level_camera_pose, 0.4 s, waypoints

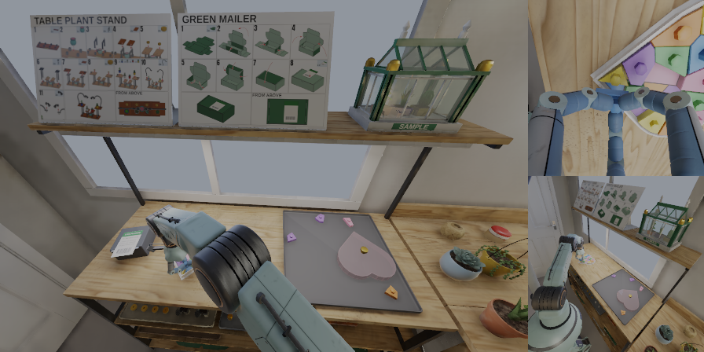R -301 674 357, 1 100 -1, 45 0 89, 9, tips 0 -12 132, 11 6 132, -11 6 132. Base. Camera 722, 0 58 81, 100 0 0
R425668339501600499545500589009t500500500i500500500m500500500 B500500500

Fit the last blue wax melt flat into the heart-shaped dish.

R425669339500600500545499589000t500504497i492496494m509496494
